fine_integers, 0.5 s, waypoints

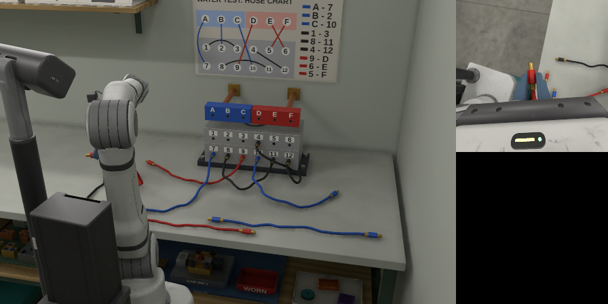R 274 221 1100, -21 50 -84, 92 38 0, 15. Base. Camera -847 -581 1739, 85 30 -44, 33 -94 -1
27386,22120,110031,-14665,-21901,-4220,1482,0,0,0

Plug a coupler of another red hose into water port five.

40687,7826,112266,-21211,-17123,-6009,0,-10,0,0
